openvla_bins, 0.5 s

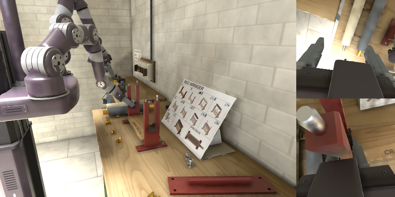R -105 32 1149, 69 57 44, 33 29 -90, 31. L -257 -175 1251, 25 78 57, 46 42 -78, 94. Base. Camera 499, -1 -95 -30

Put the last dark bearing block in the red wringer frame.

128 132 130 128 128 128 55 128 128 128 128 128 128 255 128 128 128
